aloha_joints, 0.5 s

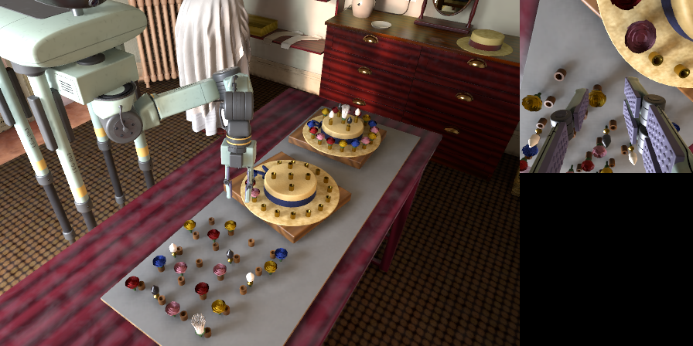R joints -64 96 69 114 -106 -96 9, 663 16 934, 8 -15 -99, 89 46 0, 38. Torso joints 597. Base. Camera 1152 -604 1639, -44 64 -63, 82 57 1
[-1.126, 1.682, 1.206, 1.996, -1.855, -1.681, 0.160, 0.32, 0.597, 0.000, 0.000, 0.000]

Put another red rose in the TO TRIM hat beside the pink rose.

[-0.968, 1.654, 1.224, 1.993, -1.860, -1.689, 0.352, 0.32, 0.595, 0.000, 0.000, 0.000]
